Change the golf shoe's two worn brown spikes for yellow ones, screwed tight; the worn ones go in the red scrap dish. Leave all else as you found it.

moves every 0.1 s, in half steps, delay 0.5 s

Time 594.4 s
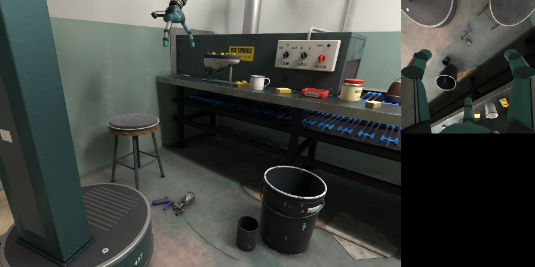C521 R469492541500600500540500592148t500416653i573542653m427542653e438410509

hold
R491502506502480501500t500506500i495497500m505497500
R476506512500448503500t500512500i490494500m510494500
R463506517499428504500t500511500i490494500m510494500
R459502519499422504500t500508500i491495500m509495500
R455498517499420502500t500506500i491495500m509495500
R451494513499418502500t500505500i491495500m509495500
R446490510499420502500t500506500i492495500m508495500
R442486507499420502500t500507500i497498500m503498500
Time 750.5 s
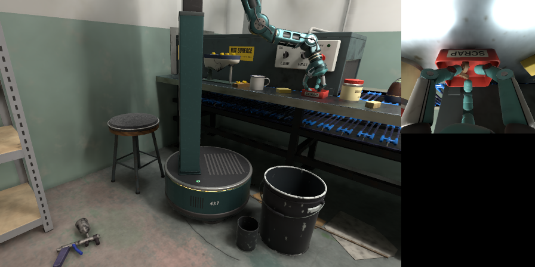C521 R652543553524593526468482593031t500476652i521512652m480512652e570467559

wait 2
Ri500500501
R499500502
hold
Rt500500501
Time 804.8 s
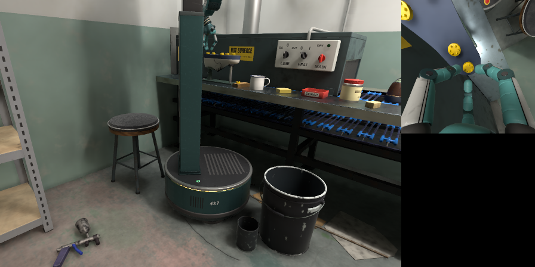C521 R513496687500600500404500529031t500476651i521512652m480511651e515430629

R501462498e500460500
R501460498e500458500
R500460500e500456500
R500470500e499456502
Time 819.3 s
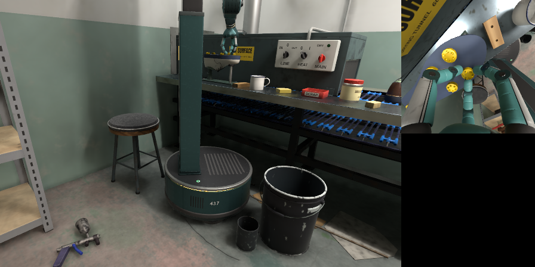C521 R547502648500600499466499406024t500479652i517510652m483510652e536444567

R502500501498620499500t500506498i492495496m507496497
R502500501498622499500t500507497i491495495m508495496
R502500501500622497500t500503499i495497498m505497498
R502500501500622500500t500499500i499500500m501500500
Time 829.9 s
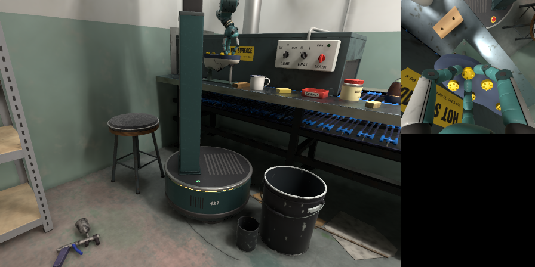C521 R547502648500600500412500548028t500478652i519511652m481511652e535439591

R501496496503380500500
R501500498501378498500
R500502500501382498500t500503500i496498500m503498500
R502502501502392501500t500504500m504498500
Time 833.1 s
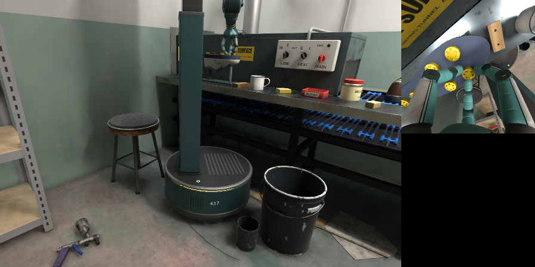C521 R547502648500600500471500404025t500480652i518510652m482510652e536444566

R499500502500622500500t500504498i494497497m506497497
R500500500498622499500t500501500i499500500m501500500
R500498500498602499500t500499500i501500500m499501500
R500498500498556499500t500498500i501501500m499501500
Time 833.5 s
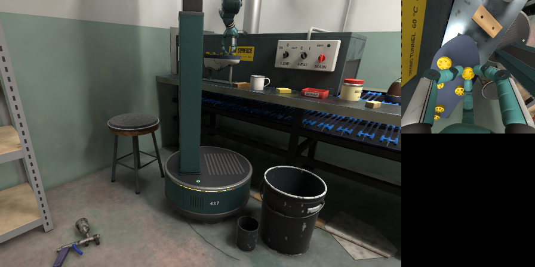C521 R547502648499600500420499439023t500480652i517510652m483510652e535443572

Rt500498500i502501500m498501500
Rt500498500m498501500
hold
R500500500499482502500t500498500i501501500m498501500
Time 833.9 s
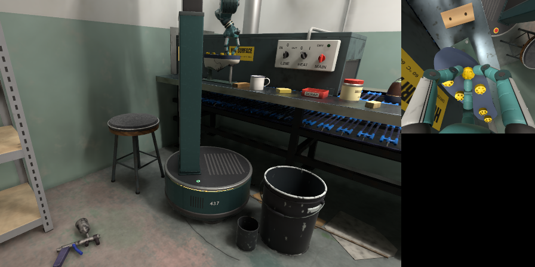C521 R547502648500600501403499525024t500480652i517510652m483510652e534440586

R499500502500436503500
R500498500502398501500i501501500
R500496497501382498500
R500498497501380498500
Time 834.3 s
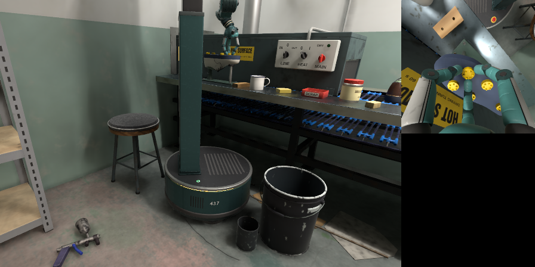C521 R547502648500600500412500548028t500478652i520511652m481511652e534439591

R500500497502378501500
R501502498502382501500t500503500i496498500m503498500
R502502501502392501500t500504500
R502502501503404500500m503498500
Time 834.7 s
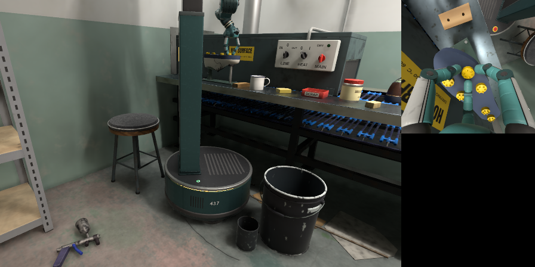C521 R547502649499600500402499519032t500476652i520512652m479512652e534441584

R502502501503436500500i497498498m502499499
Rt500504498i493496496m505497497
R500500500500526500500t500505497i491495495m508496496
R500500500500570500500t500503498i494496497m505497498
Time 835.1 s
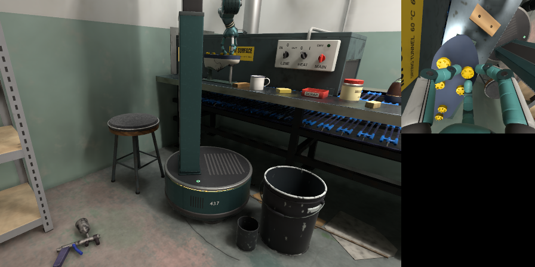C521 R547501648499600499431499428031t500476652i520512652m479512652e536444570

R500500500500596500500
R500500500500610500500t500503499m505497498
R500500500498618499500t500504498i493496497m506496497
R499500502498620499500t500505498i492495497m507496497
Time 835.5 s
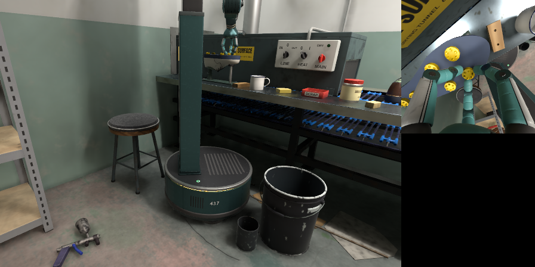C521 R547502648500600500471500404024t500480652i518510652m482510651e536444566

R499498502498620499500t500503499i495497498m504497498
R500498500500622500500t500501500i499500500m501500500
R502498501500584500500t500499500i501500500m499501500
R500498500499494502500t500498500i501501500m499501500
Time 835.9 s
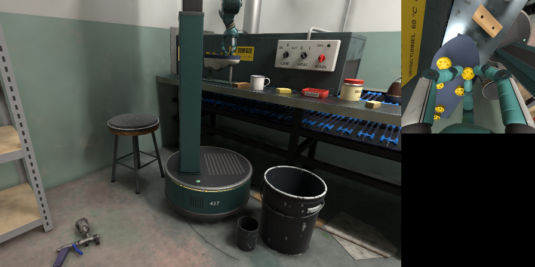C521 R547502648499600500427499432024t500480651i517510651m483510651e535443571

R500498500499416502500
R500496497500382500500
R500496497500378500500
R500500500502380501500i500500499m499501500
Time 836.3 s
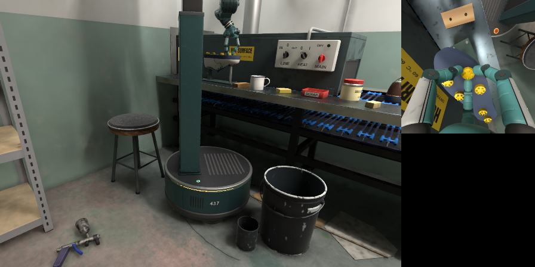C521 R547502648500600501403500524024t500480651i517510652m483510651e534440586

R500502500502384501500t500502501i498499500m501499501
R500502500503392500500i498499501
R500504500503402500500t500499501i501500501m499500501
R502502501503434500500t500503499i496498498m504498498
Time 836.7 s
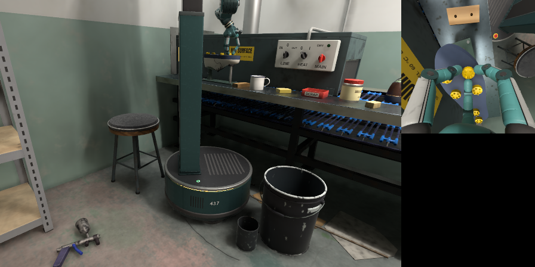C521 R547501648499600500401499486027t500478651i519511652m482511651e535442580

R502500501503476500500t500506497i491495496m508495496
R500500500500526500500i491495496
R500500500499570502500t500503498i494496497m506497497
R500500500499596502500
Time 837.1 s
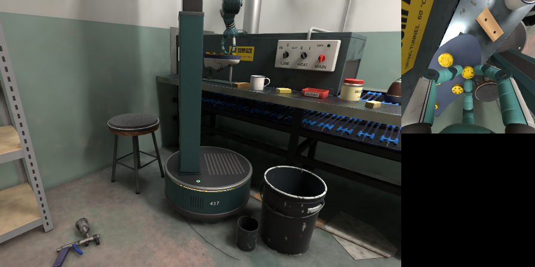C521 R547502648500600499445499417026t500479652i518510652m482510652e536444568

R500500500498610499500t500504498
R500500500498618499500i493496497m507496497
R500500500500620500500t500506498i492495496m508495496
R499498502500620500500t500503499i495497498m505497498
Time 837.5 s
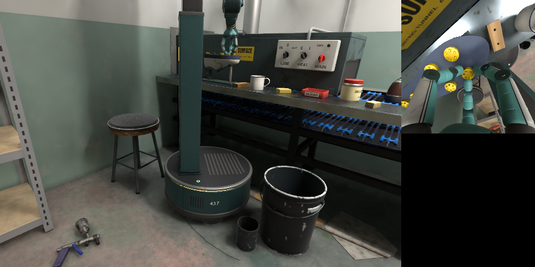C521 R547502648500600500468500405023t500480652i517510652m483510652e536444566

R500498500498622499500t500501500i499500500m501500500
R502498501498604499500t500499500i501500500m499501500
R502498501498556499500t500498500i501501500m499501500
R500500500497516500500
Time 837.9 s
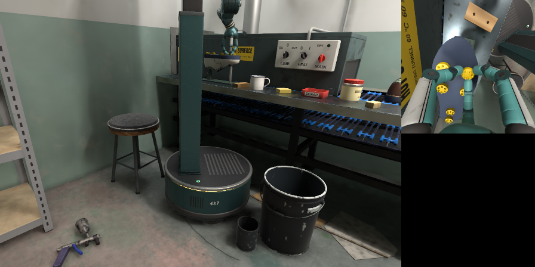C521 R547502648499600500409499459023t500480651i517510652m483510651e535443575

R500500500499502502500t500499500
R500500500
hold
R500500500500480500500i500500499
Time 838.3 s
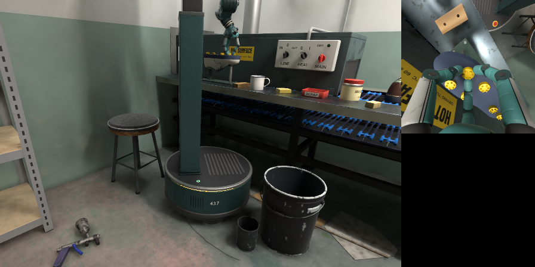C521 R547502648500600501409500541025t500479652i518510652m482510652e534439589

R498500499500436500500
R498498499502398501500
R500496497502382501500
R501496498503378500500
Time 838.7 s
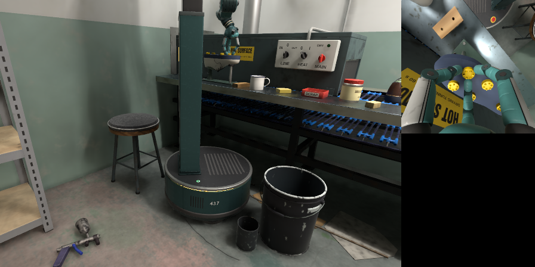C521 R547502648500600500412500548027t500478651i519511652m482511652e535439591

R501500498501378498500i501501501m499501500
R501502498501384498500t500502501i499499501m501499501
R500502500502394501500t500501500i499499500m502499500
R502502501502402501500t500499501i500500501m500500501
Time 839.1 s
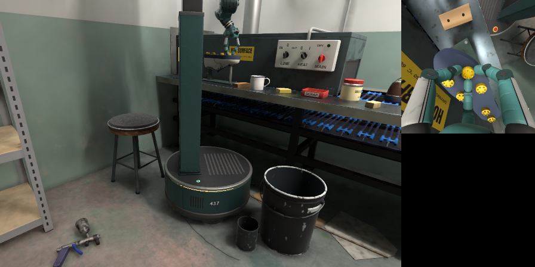C521 R547502648499600500402499519027t500478651i519511651m482511652e534441584

R502502501503434500500t500501500i499500500m501499500
R502502501503476500500t500504499i495497498m505497498
R501502498500528500500t500508497i490494495m510494495
R501500498499570502500i491495496
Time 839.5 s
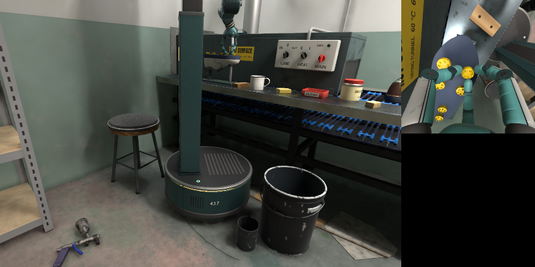C521 R547501648500600499430499428028t500478652i519511652m481511652e536444570

R500500500497594500500t500504499i494497498m507496497
R500500500498610499500t500504498i494497497
R498500499498618499500t500505498i493496497m508495496
R500500500500622500500t500506497i491495496m509494495
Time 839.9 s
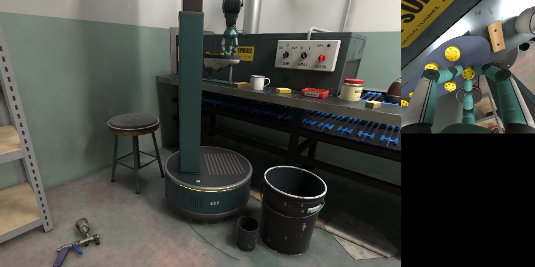C521 R547502648500600500471500404025t500479652i518511652m482510652e536444566

R500500500500622500500t500504499i495497498m506497498
R500500500498620499500t500501500i499500500m501500500
R500498500498584499500t500499500i501500500m499501500
R500498500498494499500t500498500i501501500m499501500
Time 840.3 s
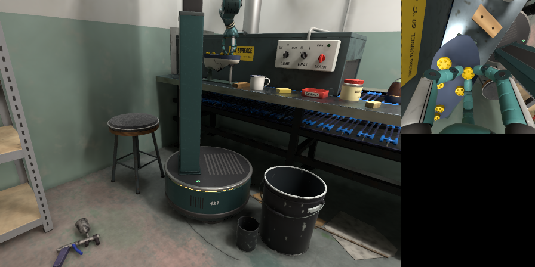C521 R547502648499600500420499440023t500480652i517510652m483510652e535443572

R499498502499414502500t500498500i502501500m498501500
R498496499500382500500t500498500
R500496497502378501500
R500500497502378501500t500499500m498501500
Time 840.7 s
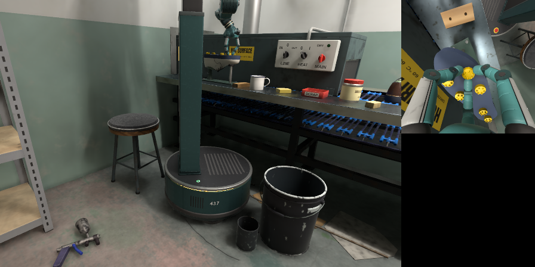C521 R547502648499600501403499524024t500480652i517510652m483510652e534440586

R503502500503384500500t500503500i497498500m503499500
R502502501503392500500t500503499i496498498m504497498
R502502501503402500500t500500501i499500500m501500500
R500502500503436500500t500501500i499500500m501500500
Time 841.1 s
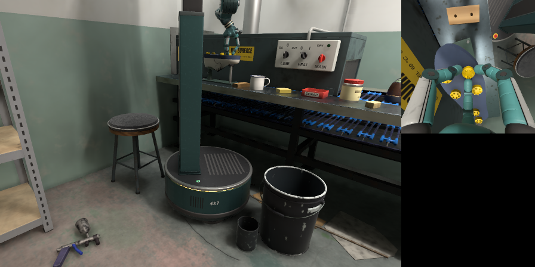C521 R547502648499600500401499486029t500478652i520511652m481511652e534442580

R500500500t500503499i495497499m505497499
R500500500500526500500t500507497i491495496m509495496
R500500500499570502500t500508497i490494495m510494495
R500500500499596502500
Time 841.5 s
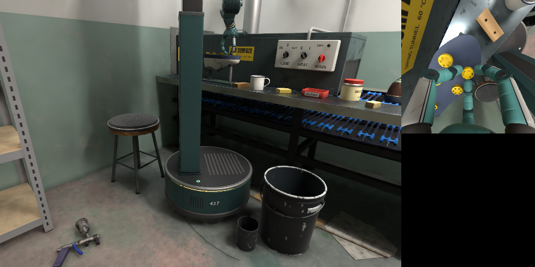C521 R547502648500600499445499416026t500479652i518510652m482510652e536444568

R500500500498610499500
R500500500498616499500
R500500500500620500500
R500500500500622500500t500504498i495497497m506497497
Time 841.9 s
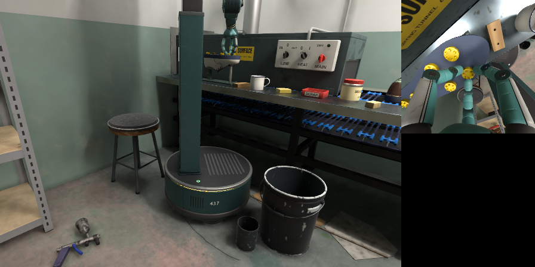C521 R547502648500600500463500407023t500480652i517510652m483510652e536444566

R500500500498622499500t500501500i499499500m501499500
R500500500498602499500t500499500i501500500m499500500
R500498500498556499500t500498500i501501500m499501500
R500500500497518500500t500498500i502501500m498501500
